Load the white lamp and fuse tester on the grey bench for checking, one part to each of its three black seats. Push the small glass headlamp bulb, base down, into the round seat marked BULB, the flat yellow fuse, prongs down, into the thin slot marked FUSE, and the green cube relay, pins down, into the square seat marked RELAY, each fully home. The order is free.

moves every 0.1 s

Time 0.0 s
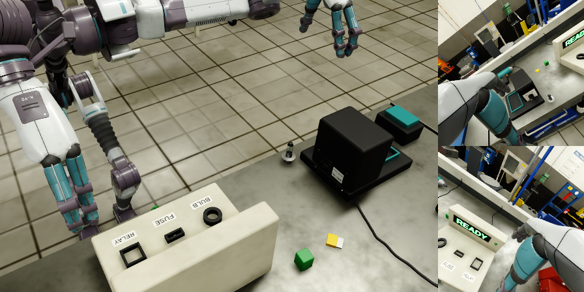C543 R442614351500600500552500414119t521486652i530630654m506630655e329616377 L563615474500600500448500586119t521514652i530370654m506370654e535635581

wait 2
Ri501500500m501500500
Ri503500500m502500500
Rm503500500
R500500500i503501500
L500500500
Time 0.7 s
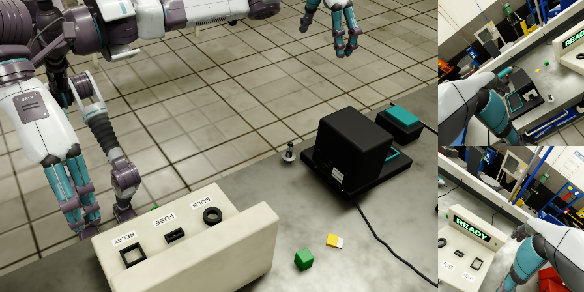C543 R442614351500600500552500414119t521486652i533630654m509630655e329616377 L563615474500600500448500586119t521514652i530370654m506370654e535635581

hold
hold
R501500500i500497501
R506501501t500503501i500494501m500496500
R514502503t500507501i500491501m500493500
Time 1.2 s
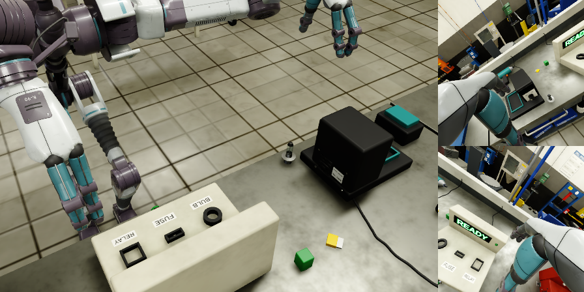C543 R444614352500600500552501414119t521488652i534625655m509628654e330616377 L562614474500600500448500586119t521514652i530370654m506370654e535635581

R528504506500501500500t500510501i500490500m500490500
R540505509499501500500t500511501i500490500m500489500
R548507511499501500500t500510500i500490500m500489500
R551508511499501499500t500510500i500490500m500489500
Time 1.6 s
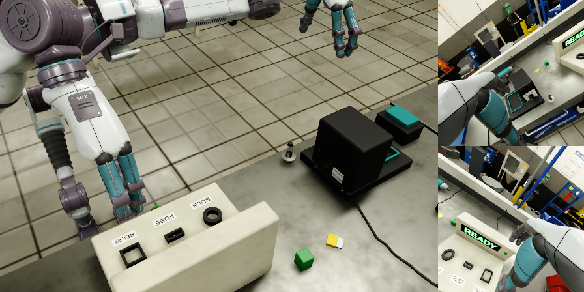C543 R461617355499600500550501414092t521501654i534612655m509615654e343615378 L563615474500600500448500586119t521514652i530370654m506370654e535635581

R552509509499501499500t500511500i500489500m500489500
R552511508498501499500t500511500i500489500m500489500
R553512508498501499500t500511500i500489500m500489500
R553512508t500510500i500489500m500489500
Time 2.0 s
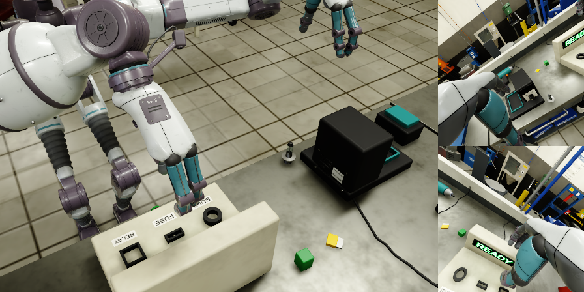C543 R484621359500600499549499413065t521514653i534598655m509601655e363613382 L562615474501600500448500586119t521514652i530370654m506370654e535635581

R552514507499501499500t500509500i500495500m500489500
R551515506498502499500t500509500i500495500m500495500
R550517505t500502500m500496500
R550518504498501498500t500503500e543506520
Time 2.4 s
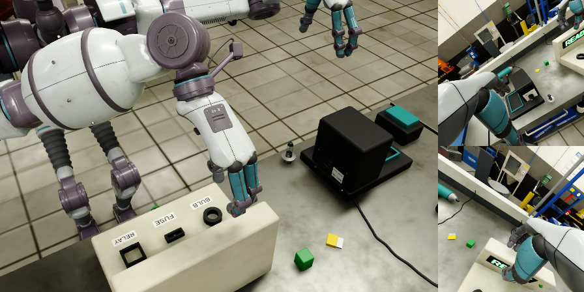C543 R505628361500600499547499412050t522522654i534592655m509593655e382613390 L563615474501600500448500586119t521514652i530370654m506370654e535635581

R549521503i500498500e544509522
R548524502498501499500t500508499i500495499m500496499
R547528501498501499500t500501500i500499500m501500500e538503526
R544532499498501498500i500501500e534496527 Le500502499
